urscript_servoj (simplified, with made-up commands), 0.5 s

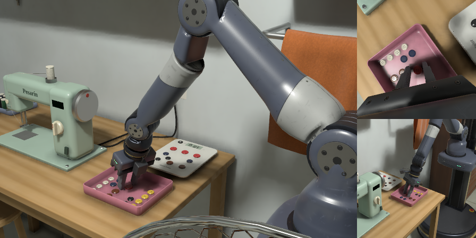R joints 5 60 83 -18 17 -150, 613 -65 19, 34 -12 -93, -33 -95 0, 33. Torso joints 511. Camera -18 681 600, 49 -79 -37, -84 -54 2
servoj([0.0823, 1.0462, 1.4510, -0.3071, 0.2973, -2.6137])
rq_move(179)
set_torso([0.511])

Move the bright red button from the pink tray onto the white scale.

servoj([0.0822, 1.0451, 1.4504, -0.3059, 0.3013, -2.6161])
rq_move(196)
